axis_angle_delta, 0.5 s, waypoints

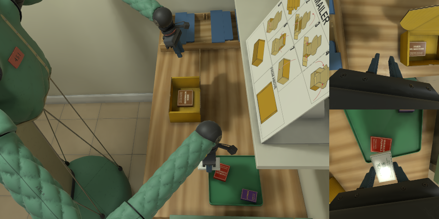R 741 -272 89, 0 -1 -100, -15 -99 1, 49. L 704 308 146, 30 -13 -94, -39 -92 1, 27. Base. Camera 649 -811 1161, -4 61 -79, 99 -8 -12

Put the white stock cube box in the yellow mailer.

right position: -6.8 18.4 2.3; rotation: 0.69 0.72 0.03 0.3; gripper: 4.2
left position: 0.0 0.0 0.0
base: 0.0 0.0 0.0
